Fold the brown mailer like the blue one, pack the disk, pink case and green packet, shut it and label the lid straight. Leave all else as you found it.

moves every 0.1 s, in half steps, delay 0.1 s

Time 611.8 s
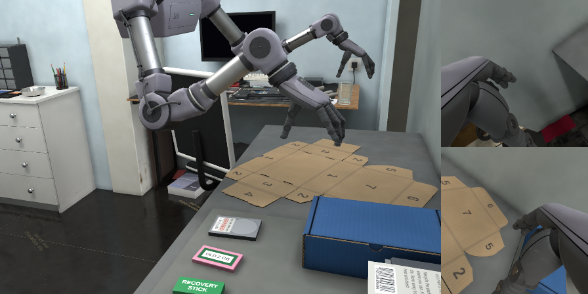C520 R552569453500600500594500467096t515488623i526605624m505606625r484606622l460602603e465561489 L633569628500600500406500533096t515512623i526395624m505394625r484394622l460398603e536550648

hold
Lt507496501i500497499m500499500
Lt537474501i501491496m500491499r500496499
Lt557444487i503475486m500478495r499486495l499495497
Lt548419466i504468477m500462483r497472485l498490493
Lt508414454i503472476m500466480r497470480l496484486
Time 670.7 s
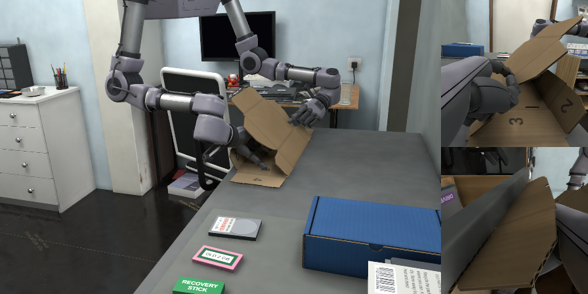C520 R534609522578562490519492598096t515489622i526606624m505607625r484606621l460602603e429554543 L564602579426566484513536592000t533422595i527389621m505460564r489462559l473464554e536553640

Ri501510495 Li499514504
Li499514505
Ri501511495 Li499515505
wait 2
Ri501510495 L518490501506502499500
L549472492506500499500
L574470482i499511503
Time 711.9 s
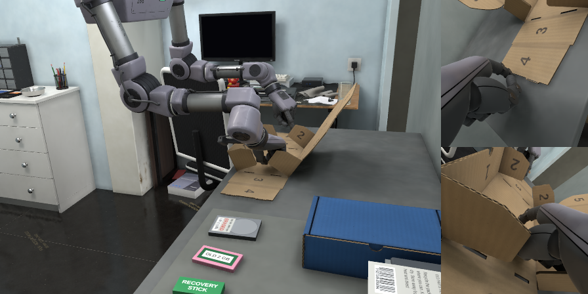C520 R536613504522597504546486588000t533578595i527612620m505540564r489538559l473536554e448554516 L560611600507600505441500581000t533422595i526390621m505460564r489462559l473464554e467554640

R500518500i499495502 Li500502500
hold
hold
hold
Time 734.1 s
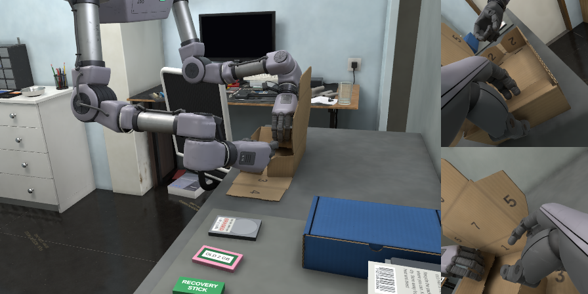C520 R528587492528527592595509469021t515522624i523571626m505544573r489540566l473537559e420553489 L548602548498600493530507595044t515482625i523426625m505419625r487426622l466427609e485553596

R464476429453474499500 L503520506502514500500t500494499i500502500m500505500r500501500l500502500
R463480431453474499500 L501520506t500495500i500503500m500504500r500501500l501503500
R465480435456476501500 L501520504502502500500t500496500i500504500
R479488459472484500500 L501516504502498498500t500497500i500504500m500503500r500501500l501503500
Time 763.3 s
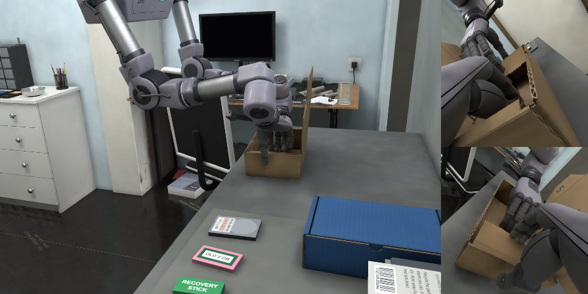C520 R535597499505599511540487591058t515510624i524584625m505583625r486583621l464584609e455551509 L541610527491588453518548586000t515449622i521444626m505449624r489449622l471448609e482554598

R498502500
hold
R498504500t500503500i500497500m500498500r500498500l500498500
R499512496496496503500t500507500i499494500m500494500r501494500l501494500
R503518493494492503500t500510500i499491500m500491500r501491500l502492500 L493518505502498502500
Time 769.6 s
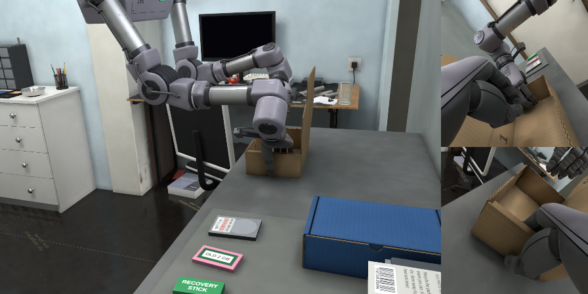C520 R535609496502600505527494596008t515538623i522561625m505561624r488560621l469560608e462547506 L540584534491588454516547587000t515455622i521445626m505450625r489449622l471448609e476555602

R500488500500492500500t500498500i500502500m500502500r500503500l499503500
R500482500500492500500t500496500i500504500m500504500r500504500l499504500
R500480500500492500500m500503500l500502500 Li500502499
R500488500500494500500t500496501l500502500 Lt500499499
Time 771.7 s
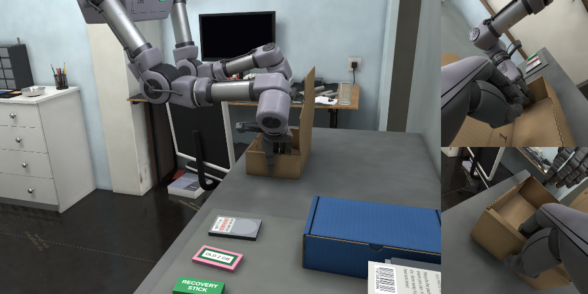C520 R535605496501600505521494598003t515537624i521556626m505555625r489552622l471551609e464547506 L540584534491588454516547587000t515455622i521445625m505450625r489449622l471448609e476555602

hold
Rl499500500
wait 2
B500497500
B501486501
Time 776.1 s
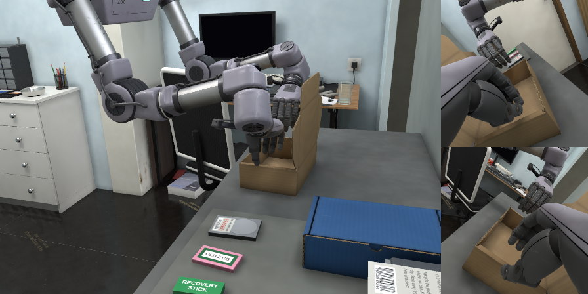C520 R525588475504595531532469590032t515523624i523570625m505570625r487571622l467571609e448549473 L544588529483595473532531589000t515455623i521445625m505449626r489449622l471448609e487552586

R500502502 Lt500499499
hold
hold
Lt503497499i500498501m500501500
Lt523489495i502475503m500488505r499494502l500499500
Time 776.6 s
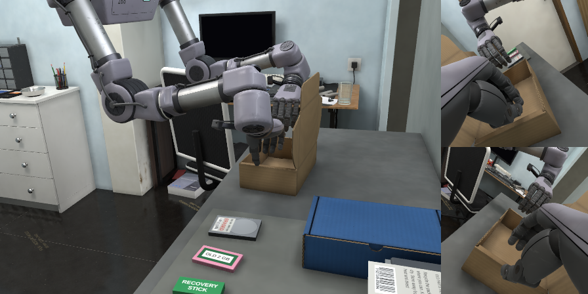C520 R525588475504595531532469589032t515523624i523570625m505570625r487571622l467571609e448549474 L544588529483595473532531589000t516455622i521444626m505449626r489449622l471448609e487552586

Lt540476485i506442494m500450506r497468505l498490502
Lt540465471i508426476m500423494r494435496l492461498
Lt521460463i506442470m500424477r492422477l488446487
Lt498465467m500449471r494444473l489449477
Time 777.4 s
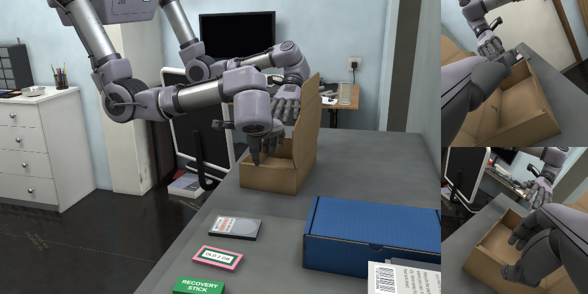C520 R525588475504595531532469589032t515523624i523570625m505570625r487571622l467571609e448549474 L544588529483595473532531589031t559398575i530357597m505347603r480355598l456380588e487552586

Rt528516498i502524500m500513503r500505501l500501500 Lr500500499
Rt547535485i505546492m500542502r498517502l498510500 Lr500499499
Rt544552468i506555480m500559492r496547495l494527494 Lt501500500r500500499
Rt517559458i505544474m500558478r494560481l492537486
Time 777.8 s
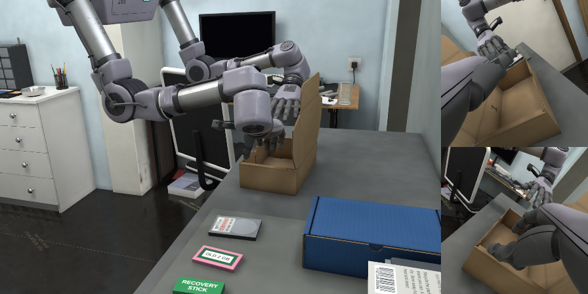C520 R525588475504595531532469589043t564557610i527617618m505613627r485594624l464584608e448549474 L544588529483595473532531589030t557396575i530357597m505346602r480355597l456378585e487552586

Rt491547465i503523482m500535481r495549476l492534481 Lt499500500
Ri501511490m500516488r497525482 Lt497499500
Rt490509494i501505495m500508492r499509490 Lt495498500
Rt496503498m500506493l499506494 Lt499499500
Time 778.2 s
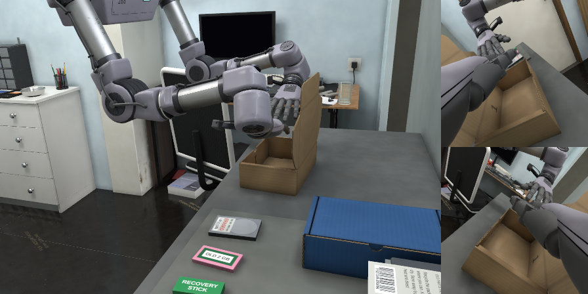C520 R525588475504595531532469589028t557603575i530643598m505649606r480643600l457618590e448549474 L544588529483595473532531589029t555396575i530357597m505346602r480356597l456378585e487552586

R500522502500504500500 L506524501500504500500
R501564506500508500500r500501499 L516566499500508500500
R500594510500512500500t499500500m500501500 L524592500502512502500
R502600510500512500500 L526598500502512500500
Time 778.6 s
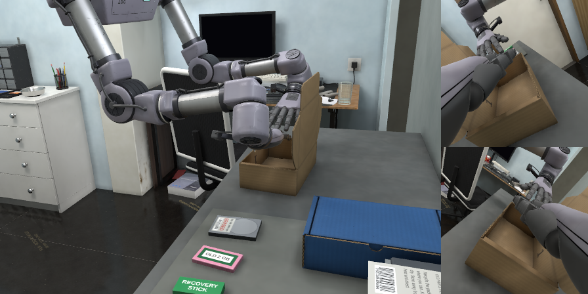C520 R525600476505595531537469588029t556604574i530643597m505654601r480645597l456622586e447550475 L547600529481595474537531588030t556396574i530357597m505346602r480355597l456378585e493549583

R501578506500510500500 L520578499500510498500
R499544504 L506548501
R496524503 L498524502
R498518500t499500500 L494518503
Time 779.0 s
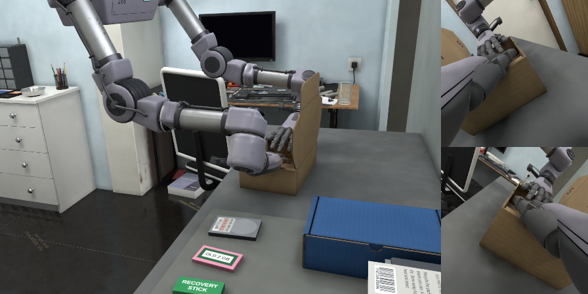C520 R525611477507595531541469586030t555604574i530643597m505654602r480645597l456622586e448549476 L550610528480595475541531586030t556396574i530357597m505346602r480355597l456378585e501544580

R496520501t500500501 L493524505
R490526502 L491530506
R488528502t499500501 L491532507t499500501
Rt496501501 L489530508t497500501
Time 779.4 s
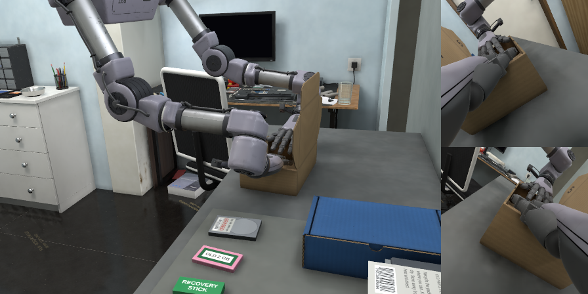C520 R526612477507595532541468586030t559603573i530643597m505654602r480645597l456622586e448549475 L550611528479594474541532585030t559397573i530357597m505346602r480355597l456378585e502543579

Rt495501501 Lt497500501
hold
Lt498500501
Rt496501502
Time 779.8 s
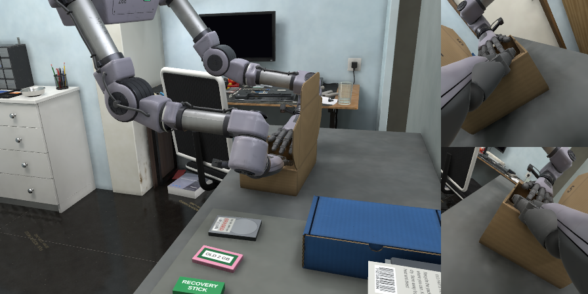C520 R526612477506595531541469586030t558603573i530643597m505654602r480645597l456622586e449549476 L551611528479594475540532586029t556396573i530357597m505346602r480355597l456378585e502543579

Rt498500502 Lt501501502
R488516502t495501502 L487520510t500501502
R494500501t491502502 L491502509t497500502
R496480501 L493482507t497500503
R500456500500500498500t494502501 L497458505t497500502
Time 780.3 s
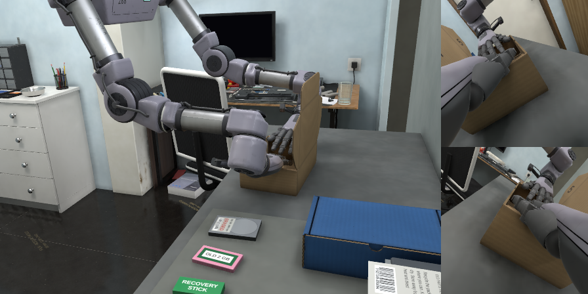C520 R525611477506595531541469586029t554604575i530643597m505654602r480645597l456622586e448550476 L550611528479595476540531586029t554396574i530357597m505346602r480355597l456378585e501545580

R502450500t499501500 L500452500t500500501
R500474498t503499499 L500474500t501500499
R498494500t502500499 Lt502500499
Rt503499499
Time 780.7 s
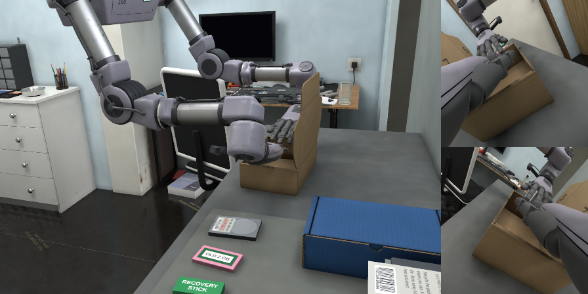C520 R525604477507595531541469586029t553605575i530643597m505654602r480645597l456622586e446551476 L550604529481595475541531586030t554396575i530357597m505346602r480355597l456378585e498546581

hold
hold
R500464498t501500500 L502464502t501500500
R496432488 L503430508500496500500
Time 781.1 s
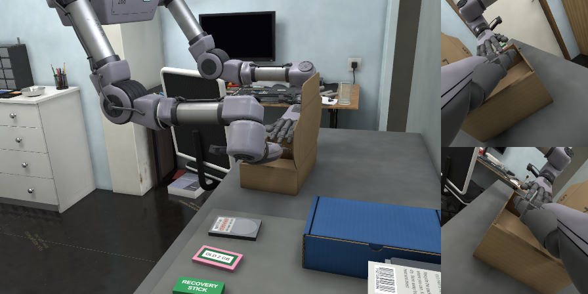C520 R525603477507595531541469586029t555604574i530643597m505654602r480645597l456622586e445551476 L550603529480595475541531586030t555396575i530357597m505346602r480355597l456378585e497546582

R472440464496508503500 L499430516498486500500t499500500
R444468438493514505500 L488454526496476501500t497499500
R423486423491518506500 L479468532496472499500
R422490417489518506500t501500500 L479472532494470499500t499499500
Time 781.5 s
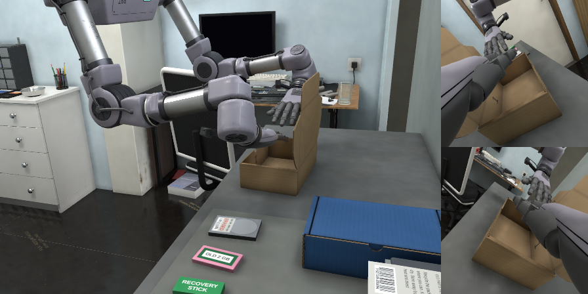C520 R518592468507596527547473584029t556604574i530643597m505654602r480645597l456622586e432553468 L549590533485595472530532590030t555396575i530357597m505346602r480355597l456378585e489551591

R424492415489518506500 L481470533494470499500t502500500
R424492415491518506500t499500500 L481472533496470499500
R422490415490518504500t497501500 L481472533495470497500
R422490415488518504500 L481472531493470497500
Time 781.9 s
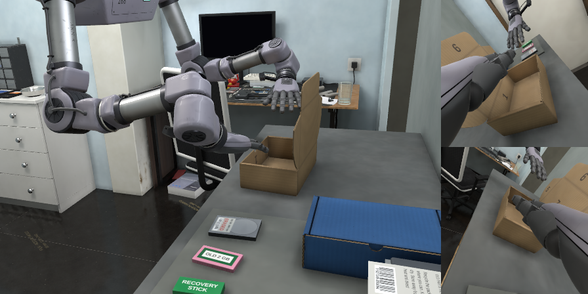C520 R501590449507598518559482578030t557604574i530643597m505654602r480645597l456622586e411548452 L546583540493594466510535593030t555396574i530357597m505346602r480355597l456378585e477554606

R424492417489518506500t499500500 L483472533494470499500
R424492415491518506500 L483472533494470499500
R424490415491518506500 L481472531495470497500
R424490417489518506500 L481472531495472497500
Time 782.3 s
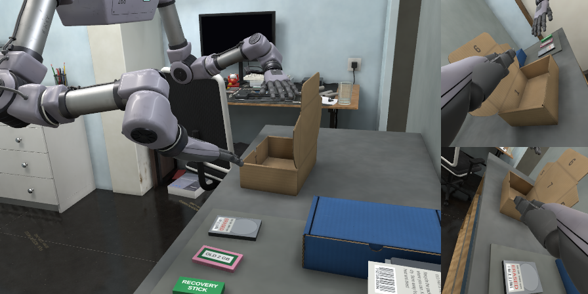C520 R485587431505599510570490571029t555604574i530643597m505654602r480645597l456622586e391531434 L542577546503592461490539592030t556396574i530357597m505346602r480355597l456378585e466553620

R424492415488518504500 L483470531495472497500
R431492422490518504500 L484472529496472499500
R456494450 L488484516496482499500
R487498482
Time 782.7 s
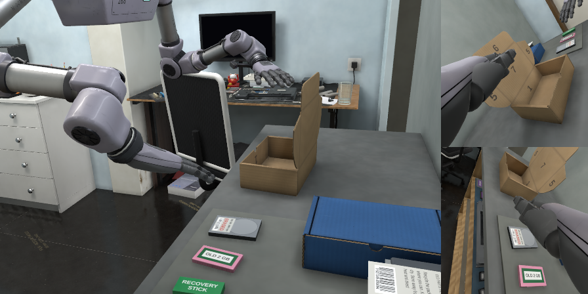C520 R469585413502600502579497561029t555604574i530643597m505654602r480645597l456622586e380506421 L538570552512591460472542586030t556396574i530357597m505346602r480355597l456378585e457549631

hold
R502500500498500500500
R498500500
hold
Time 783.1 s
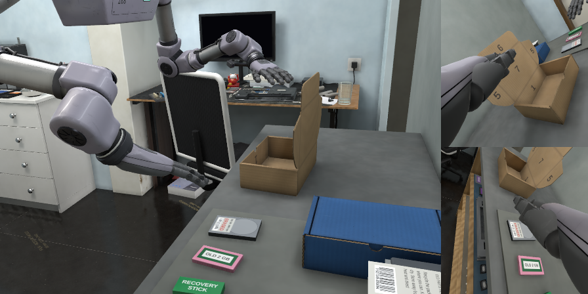C520 R469585412502600501579497561029t555604574i530643597m505654602r480645597l456622586e380506420 L539570553513590459472543586030t556396574i530357597m505346602r480355597l456378585e457549631

hold
Rt511493504i499495505m500497502r500500501
Rt523468520i499488512m500489510r501494506l500499501
Rt514439538i497475521m500474518r502485514l501494507
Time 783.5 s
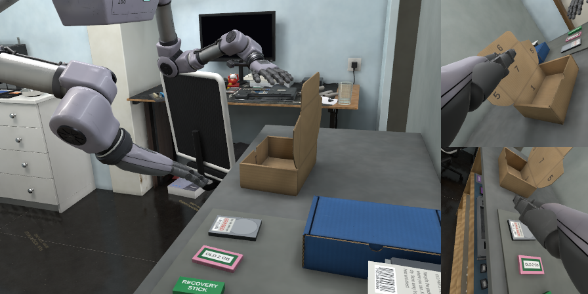C520 R469585412502600501579497561031t562600577i530640600m505651604r480645598l456622586e380506420 L539570553513590459472543586030t556396574i530357597m505346602r480355597l456378585e457550631

Rt479417544i497472520m500467516r503470520l503487513
Rt440417529i498481512m500471512r503472516l504485514
Rt450447511i499486506m500482505r502484508l502490508
Rt469475499i499493503m500489502r501490503
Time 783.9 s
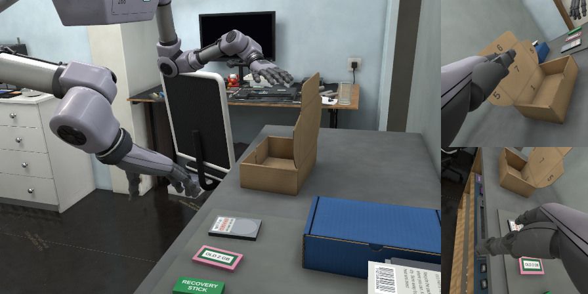C520 R469585412502600501579497561093t535505626i527611622m505614624r483613620l459608600e380506420 L539570553513590460472543586030t556396574i530357597m505346602r480355597l456378585e457550631

Rt488489497l501496503
hold
hold
hold
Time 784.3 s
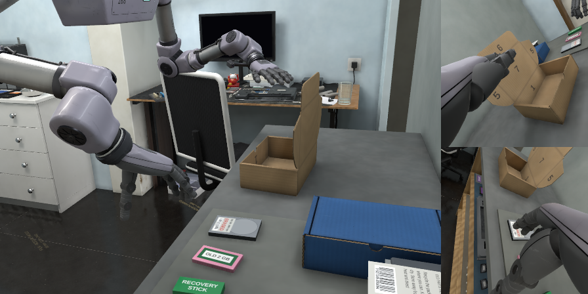C520 R469585412502600501579497561096t515488623i526606624m505606625r484606621l460603603e380506420 L539570553513590459472543586030t556396574i530357597m505346602r480355597l456378585e457550631

Lt502501500i500501501m500501500
Lt515513508i499508509m500516513r501505505
Lt522541526i498516516m500560524r504537522l503511509
Lt506569542i497531523m500596497r508584511l511553517
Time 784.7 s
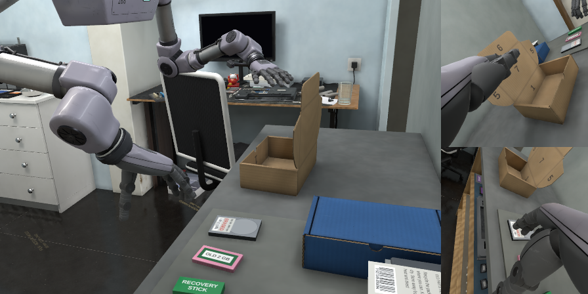C520 R469585412502600501579497561096t515487623i526606624m505606625r484606621l460602603e380506420 L539570553513590460472543586028t571412584i529365606m505372619r481368608l457381588e457550631

Lt466586542i497530519m500584460r508593468l516579491
Lt444574524m500543455r504558448l513564462
Lt455545506r501517461l505527461
Lt476518498i500503501m500502493
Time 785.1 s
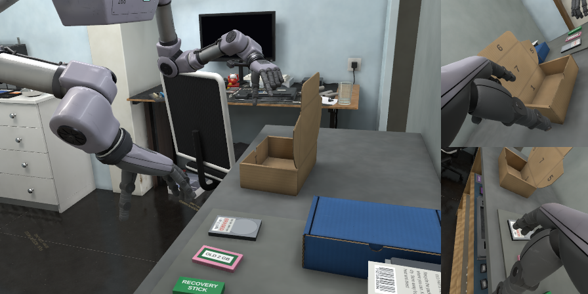C520 R469585413502600501579497561096t515487623i526606624m505606625r484606621l460602603e380506420 L539570553513590459472543586064t526503626i526394624m505456580r489460570l473462565e457550631

Lt489509497m500501494r500500496l500500494
Lm500500496
hold
Lt499501500
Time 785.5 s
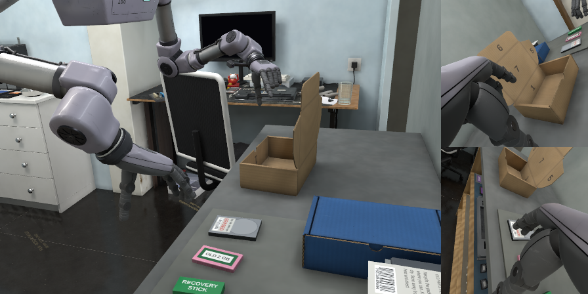C520 R469585412502600501579497561096t515487623i526606624m505606625r484606621l460602603e380506420 L539570553513590460472543586071t516512623i526395625m505456575r489460566l473462559e457550631

B499499505
B495495515
B491490530
B487484544
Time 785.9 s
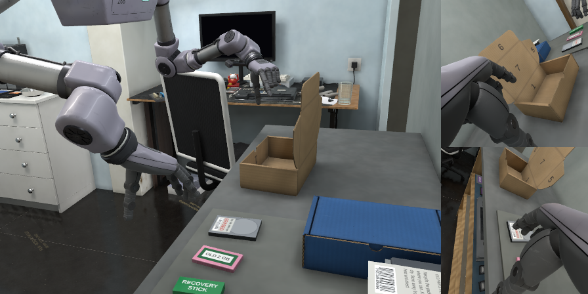C520 R472585413502600501576497565096t515487623i526606624m505606625r484606621l460602603e383506417 L536570556515590460468543585071t515512623i526395625m505456575r489460566l473462559e451550631

L498500500 B485480556
B482477564
L500500500 B481475570
B480474573
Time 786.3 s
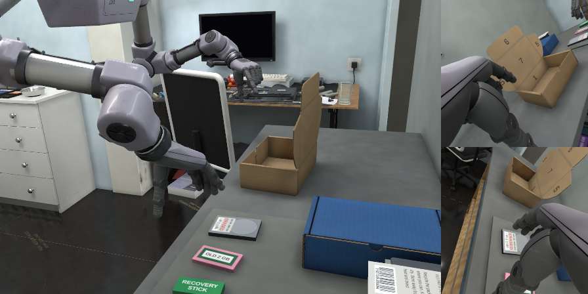C520 R486586418502600502563498578096t515487623i526606624m505606625r484606621l460602603e398506405 L522570570522590463453543577071t515512623i526395625m505456575r489460566l473462559e425549628

B480473575
B480474574
B482476567
B483479560
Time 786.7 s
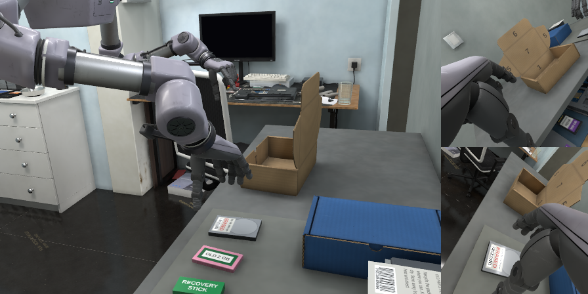C520 R500585426501600502545498589096t515487623i526606624m505606625r484606621l460602603e417506395 L503570582529590469438543566071t515512623i526395625m505456575r489460566l473462559e396549618

B486483550
B490487537
B493491525
hold
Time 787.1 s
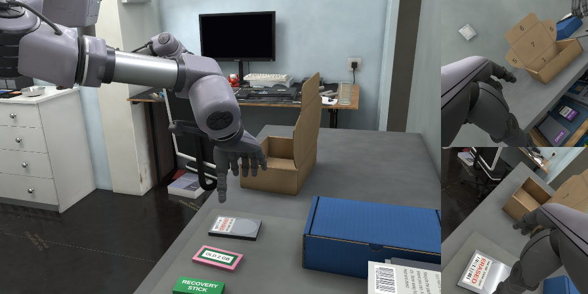C520 R508585431501600502534498594096t515487623i526606624m505606625r484606621l460602603e429506391 L492570587533590473430543558071t515512623i526395625m505456575r489460566l473462559e381549609

hold
hold
hold
hold
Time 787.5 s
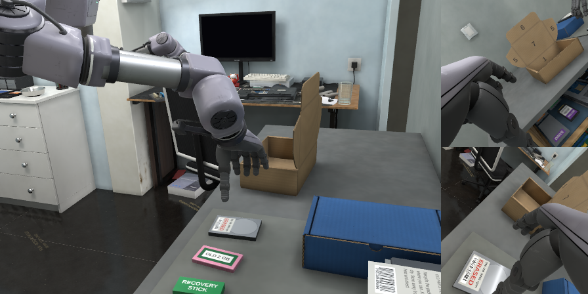C520 R508585431501600502534497594096t515487623i526606624m505606625r484606621l460602603e429506390 L492570587533590473430543558071t515512623i526395625m505456575r489460566l473462559e381549609

hold
hold
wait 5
R500512498t500505501i500495501m500497500r500497500l500499501
R500526498t500506502i500496501m500499500r500495500l501497502
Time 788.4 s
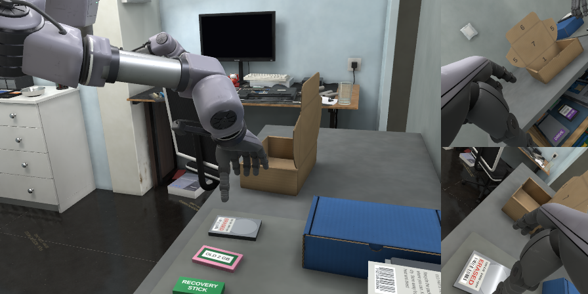C520 R508586431501600502534497594096t515489623i526604625m505605625r484605621l460602603e429507391 L492570587533590473430543558071t515512623i526395625m505456575r489460566l473462559e381549609

R500532498t500509503i500495502m500497501
R499532496t500501500i500499500m500497500
R499530494m500497500
R499530496
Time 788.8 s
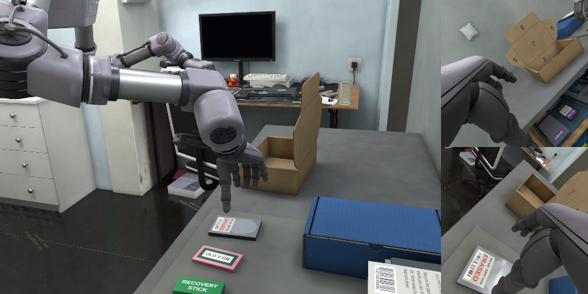C520 R508593430501600503534497594092t515494624i525600626m505602625r484601621l461599605e427516396 L491570587533590473430543558071t515512623i526395625m505456575r489460566l473462559e381549609

R500518498i500501500
hold
hold
R500500500
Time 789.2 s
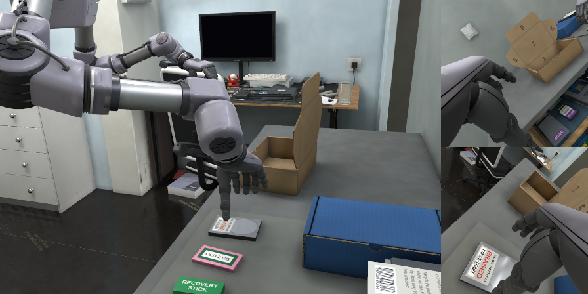C520 R508595430501600502534497594094t515492624i525601626m505602625r484601621l461599605e427519397 L491570587533590473430543558071t515512623i526395625m505456575r489460566l473462559e381549609

R500504500
R499522496500496500500
R499540494500492500500
R499546496500492500500
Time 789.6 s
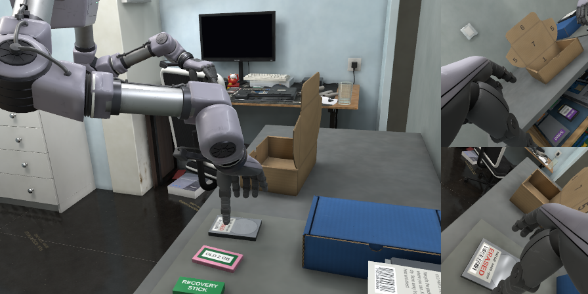C520 R507600429501600502531497595094t515492624i525601626m505602625r484601621l461599605e427523401 L491570587533591473430543558071t515512623i526395625m505456575r489460566l473462559e381549609

R499542496500492500500
R499534496
R500524500
R500512502
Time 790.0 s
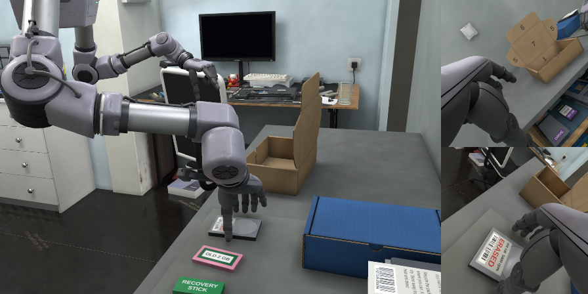C520 R507607429501600503527497596094t515492624i525601626m505602625r484601621l461599605e428530406 L491570587533591473430543558071t515512623i526395625m505456575r489460566l473462559e381549609

hold
hold
Rt500504501i500499500m500498500r500497500l500499500
Rt500507501i500495500m500495500r501494500l501497502
Rm500495500r501494500l500499501
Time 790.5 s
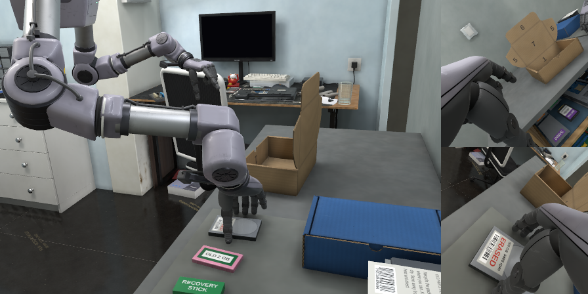C520 R507608429501600502528498596092t515493624i525600626m505600625r484599621l461598605e428530407 L491570587533590473430543558071t515512623i526395625m505456575r489460566l473462559e381549609

R500502500t500506500i500496500m500495500r501494500l500501500
Rt500505500i500496500m500495500r501494500l500499501
Rt500506500i500496500m500495500r501494500l501496502
Rt500508501i500496500m500495501r501494500l501497501
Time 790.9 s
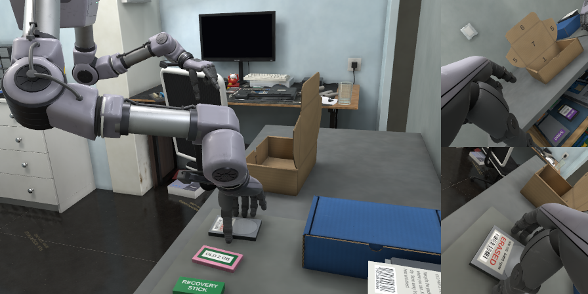C520 R507608429501600502528498596083t515496624i525593626m505594625r485591621l461597606e428530407 L491570587533590473430543558071t515512623i526395625m505456575r489460566l473462559e381549609

Rt500508501i500496500m500495500r501494500l501498501
Rt500508501i500496500m500495500r501494500l501496501
Ri500496500m500495500r500495500l501495502
Ri500496500m500495500r500495500l501497501
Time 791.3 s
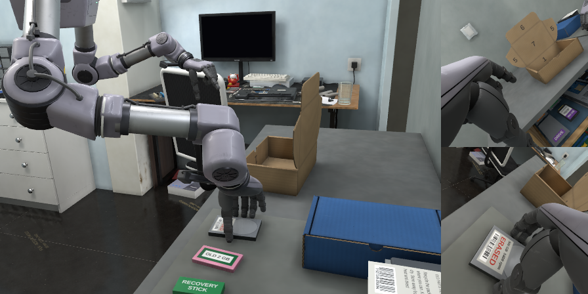C520 R507608428501600502528498596075t515498624i524588626m505588625r486583621l463591608e428530407 L491570587533590473430543558071t515512623i526395625m505456575r489460566l473462559e381549609

Ri500496500m500495500r500495500l501496501
Ri500496500m500495500r500495500l501496500
Rt500502500i500496500m500495500r500501500l501497499
Ri500496500m500495500
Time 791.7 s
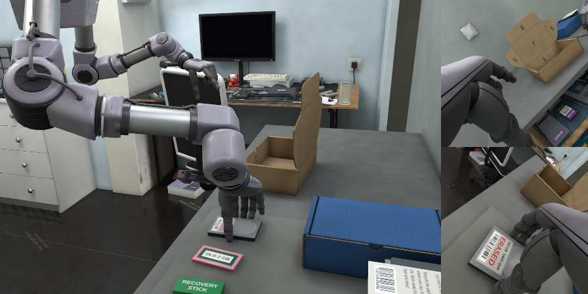C520 R507608429501600502528498596070t515498624i524583626m505583625r486580621l464583611e428530407 L492570587533590473430543558071t515512623i526395625m505456575r489460566l473462559e381549609

Ri500495500m500495500
Ri500495500m500495500l500498500
Ri500501500m500495500l501494500
Rt500510501i500498499m500499499r500499500l501493500
